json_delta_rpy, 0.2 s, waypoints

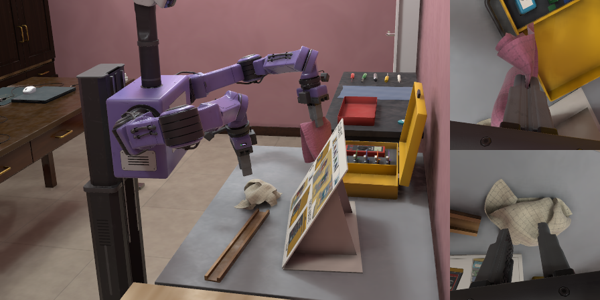R 347 -78 119, 9 21 -97, -36 92 16, 32. L 552 161 192, 18 -3 -98, 74 -65 16, 4. Base. Camera 622 -1750 756, -19 93 -32, 98 18 -4

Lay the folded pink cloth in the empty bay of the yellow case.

{"right": {"position": {"x": -7.4, "y": -10.6, "z": -6.0}, "rotation": {"roll": -1.3, "pitch": 3.1, "yaw": -11.0}}, "left": {"position": {"x": 44.2, "y": -24.1, "z": -1.3}, "rotation": {"roll": -2.9, "pitch": -3.4, "yaw": 10.6}, "grip": 0.00}, "base": {"forward": 0.1, "left": 0.0, "turn_left": 0.0}}
